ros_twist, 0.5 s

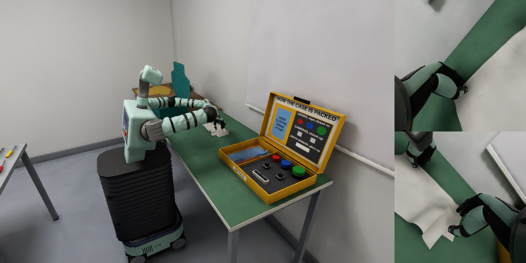R 626 23 853, 0 0 -100, 100 -2 0, 35, tips 13 16 104, 18 64 106, 3 64 106. L 694 195 814, 0 1 -100, -100 0 0, 0, tips 14 -35 103, 17 -47 104, 4 -48 104. Base. Camera -69 -1199 1556, 34 82 -46, 91 -41 -4

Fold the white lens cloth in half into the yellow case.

right_twist: {linear: {x: 0.021, y: 0.001, z: -0.040}, angular: {x: -0.01, y: -0.01, z: -0.37}}
right_gripper: {position: 0.038}
right_thumb: {thumb_x: 0.000, thumb_y: 0.000, thumb_z: 0.000}
right_index: {index_x: 0.000, index_y: 0.000, index_z: 0.000}
right_middle: {middle_x: 0.000, middle_y: 0.000, middle_z: 0.000}
left_twist: {linear: {x: 0.000, y: 0.000, z: 0.000}, angular: {x: 0.00, y: 0.00, z: 0.00}}
left_gripper: {position: 0.000}
left_thumb: {thumb_x: 0.000, thumb_y: 0.000, thumb_z: 0.000}
left_index: {index_x: 0.000, index_y: 0.000, index_z: 0.000}
left_middle: {middle_x: 0.000, middle_y: 0.000, middle_z: 0.000}
cmd_vel: {linear: {x: 0.000, y: 0.000}, angular: {z: 0.000}}
